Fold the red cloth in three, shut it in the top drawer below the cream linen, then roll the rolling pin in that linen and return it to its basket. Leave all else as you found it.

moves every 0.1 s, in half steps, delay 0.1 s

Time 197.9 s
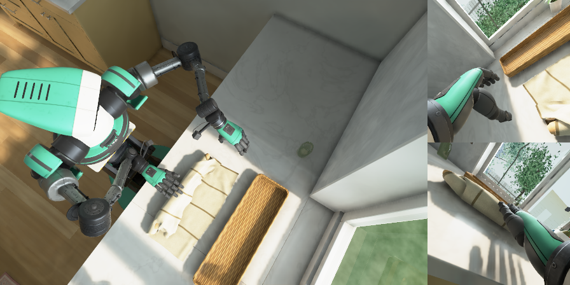C569 R446793315544585471571448453030t556604574i527643597m504653601r482645598l460623585e400717271 L513754344509599494417510555087t515504624i521402626m504402625r488403621l473405607e469731441

R555506461
R561504458r501494506
R564502457i501497504
R565500456i501499502r500498501
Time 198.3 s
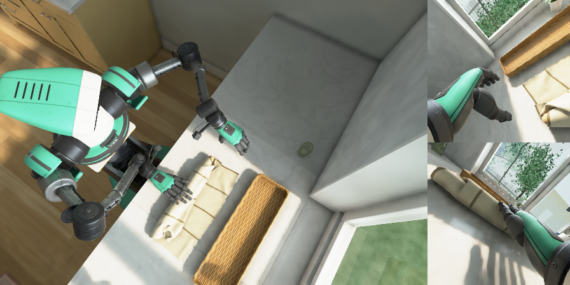C569 R456793308542586472572449453028t556604574i527640601m504653601r483640602l460624584e396715268 L513754344509599495417510555087t515504624i521402626m504402625r488403621l473405607e469731441

R564500455i500501499r500503497
R565500453i500503497r499506494
R566500454t501498503i499504495
R566502454t501498504i500504496r500503497
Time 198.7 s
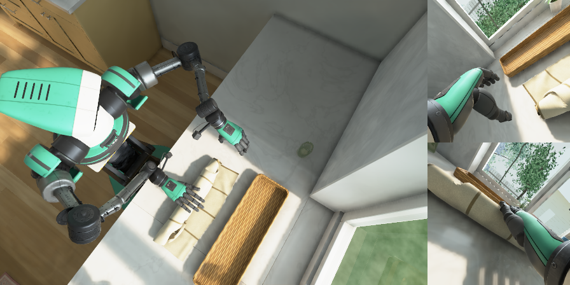C569 R469792300542586473572450452026t555605572i527640601m504653601r483641601l460623585e394714266 L513754344509599494417510555087t515504624i521402626m504402625r488403621l473405607e469731441

R561504458t501498504
R553504461t501498503r500501499
R542504467i500501499
R532506475t502498501i500501498
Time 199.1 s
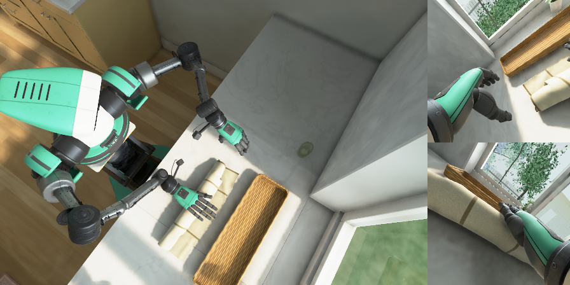C569 R482791292542587473572450452030t555604575i527644597m504653601r482645598l460623585e394714265 L513754344509599494417510555087t515504624i521402626m504402625r488403621l473405607e469731441

R520494486t502499500
R508476494
R485462511t501500499i500501498
R455460530t499501499
